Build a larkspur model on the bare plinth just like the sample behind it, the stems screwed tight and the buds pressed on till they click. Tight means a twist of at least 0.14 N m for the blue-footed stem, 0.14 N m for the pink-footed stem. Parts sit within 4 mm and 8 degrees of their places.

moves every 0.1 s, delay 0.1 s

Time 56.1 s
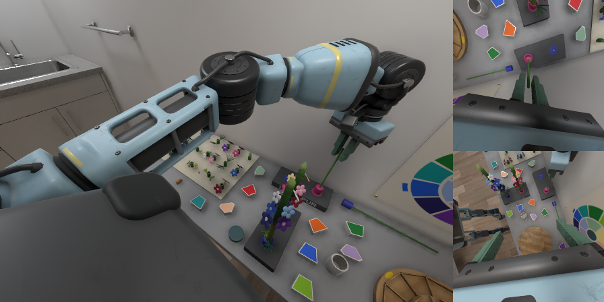C543 R590536276470591530570500571110e611511187 L576585334498600500450499586014e500530324 E544542

L501499500500447500500
L500500500500445500500
L500500500500444499500
L500500500500448499500e499494500
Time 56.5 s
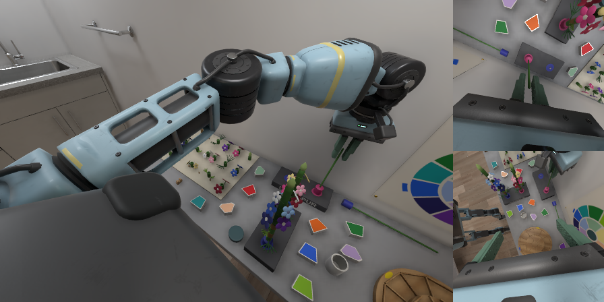C543 R590536276470591530570500571110e611511187 L576585334499600500403499522014e500529323 E544542

L500500500500468500500
L500499500500489500500
L500501500500498500500
L500500500500500500486
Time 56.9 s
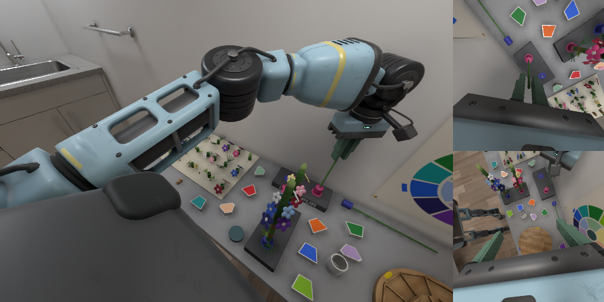C543 R590537276470591530570500571110e611511187 L576585335499600500400499493014e500528323 E544542

hold
hold
hold
L500500500500504500500
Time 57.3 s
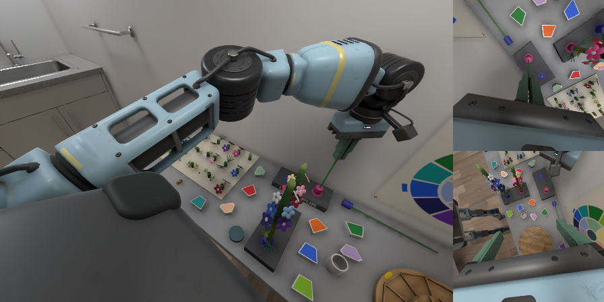C543 R590537276470591530570500571110e611511187 L576585334498600500400498494004e500528323 E544542

L500500500500523500500
L500500500500544500500
L500500500500554500500
L500500500500555500500
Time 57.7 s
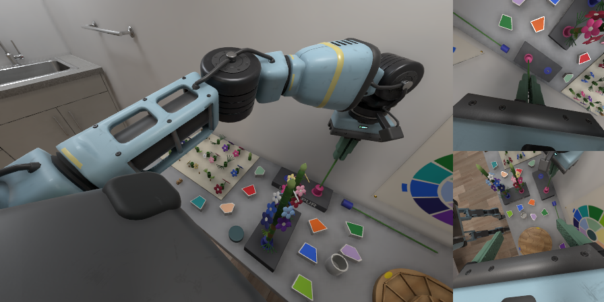C543 R590537276470591530570500571110e611511187 L576585334499600500411499547004e500530324 E544542

L501500500500555500500
L501500500500551501510
L500500500500532500500
L500500500500512500500
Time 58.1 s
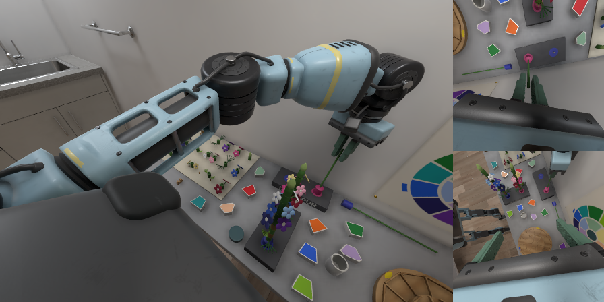C543 R590537276470591530570500571110e611511187 L576585334499600500458500591014e500531324 E544542

hold
L500500500500496500500
L500500500500477500500
L500500500500456500500
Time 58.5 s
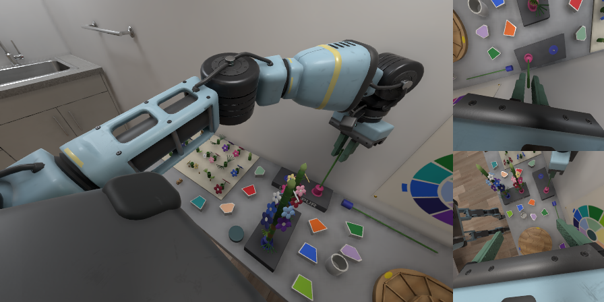C543 R590537276470591530570500571110e611511187 L576585335499600500450500586014e500531324 E544542

L500500499500446500500e502493498
L500500500500445500500
L500500500500445500500
L500500500500448500500
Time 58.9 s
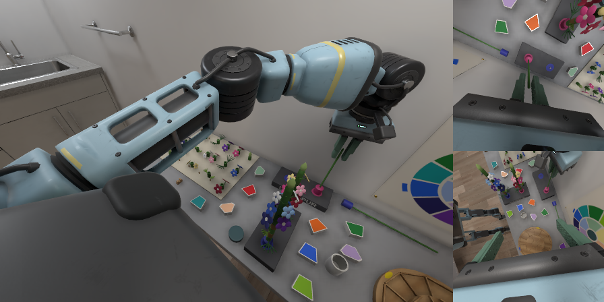C542 R590536276470591530570500571110e611511187 L576585335498600500403498523014e500529323 E544542

L500500500500467500500
hold
hold
L500500500500500500486
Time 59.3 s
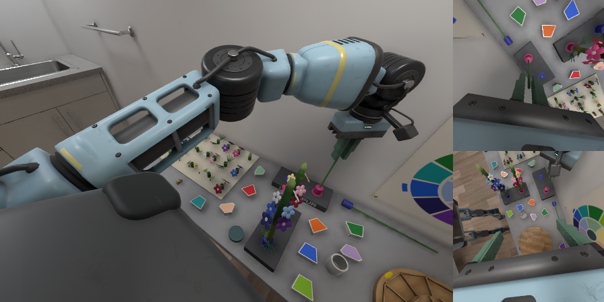C543 R590536276470591530570500571110e611511187 L576585334498600500400498494014e501528323 E544542

hold
hold
hold
L500500500500504500500
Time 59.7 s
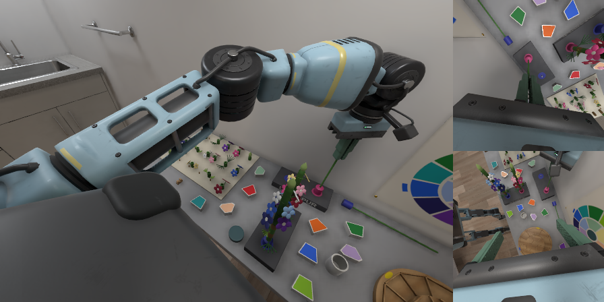C543 R590536276470591530570500571110e611511187 L576585334498600500400498494004e501528323 E544542

L500500500500523500500
L500500500500544500500
L500500500500554500500
L500500500500555500500
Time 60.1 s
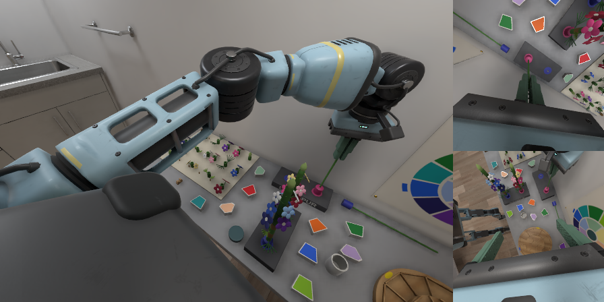C543 R590536276470591530570500571110e611511187 L576585334499600500411499547004e500529324 E544542

L501500500500555500500
L501500500500552500510
L500500500500532500500
L500501500500512501500
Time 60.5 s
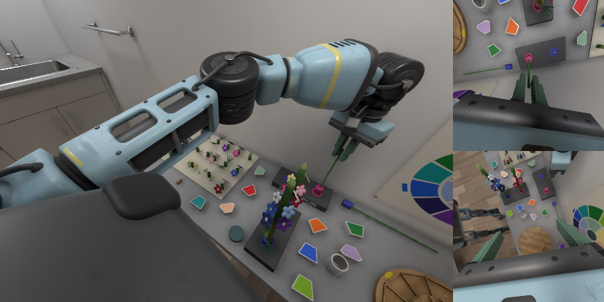C543 R590536276470591530570500571110e611511187 L576585334499600500459500591014e500531324 E544542

hold
L500500500500496500500
L500500500500476500500
L500500500500456500500e499496499
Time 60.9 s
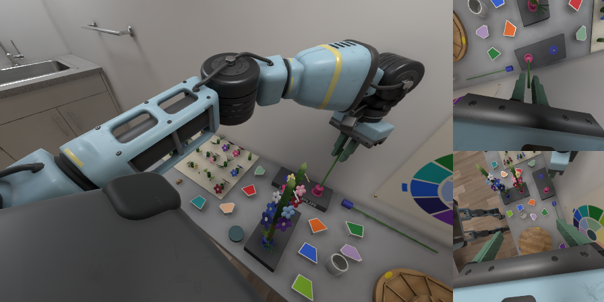C543 R590536276470591530570500571110e611511187 L576585335499600500450500586014e500531324 E544542

L500500500500446500500
L500500500500445500500
L500499500500445500500
L500500500500448500500
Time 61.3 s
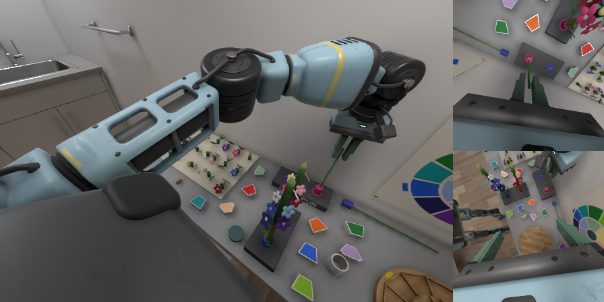C543 R590536276470591530570500571110e611511187 L576585334498600499403498523014e500529323 E544542

L500500500500467500500
hold
L500500500500498500500
L500500500500500500486
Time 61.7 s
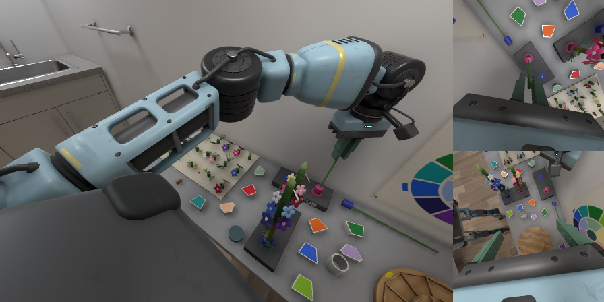C543 R590536276470591530570500571110e611511187 L576585334498600499400498493014e500529323 E544542

hold
hold
hold
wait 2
L500500500500523500500
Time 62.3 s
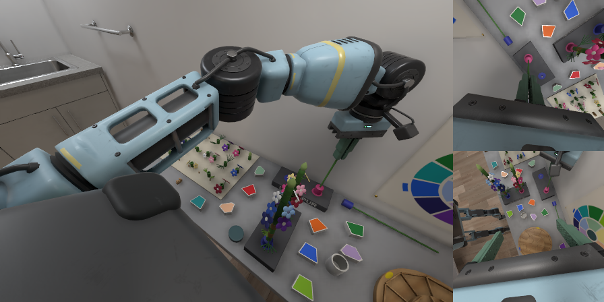C543 R590536276470591530570500571110e611511187 L576585334498600499400498494004e500529323 E544542

L500500500500546500500e499498500
L500500500500555500500
L501500500500555500500
L501500500500555500500
